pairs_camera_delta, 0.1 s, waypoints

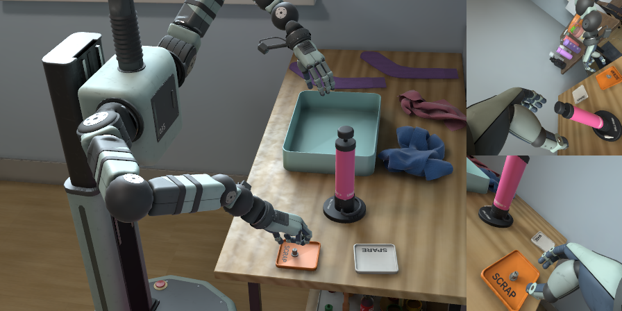R 138 198 1665, 19 67 72, 98 -9 -18, 38, tips 13 13 104, 20 63 105, 5 64 105, -9 34 53. L 208 -169 1765, 33 87 37, -32 -27 91, 68, tips 13 1 105, 18 -80 105, 3 -80 105, -11 -80 102. Base. Camera 1158, -7 -84 -54

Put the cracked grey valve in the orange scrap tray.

R: position x=-24 y=-18 z=-83 rotation rx=-12.4 ry=+7.7 rz=-6.0 grip=+3 thumb thumb_x=+0 thumb_y=-1 thumb_z=+0 index index_x=+0 index_y=+2 index_z=+0 middle middle_x=+0 middle_y=+2 middle_z=+0 ring ring_x=+0 ring_y=+0 ring_z=+1 | L: position x=-1 y=+0 z=-1 grip=+1 thumb thumb_x=+0 thumb_y=+1 thumb_z=+0 index index_x=+0 index_y=+0 index_z=+0 middle middle_x=+0 middle_y=+0 middle_z=+0 ring ring_x=+0 ring_y=+0 ring_z=+0 | base forward=+0 left=+0 turn_left=+0.0
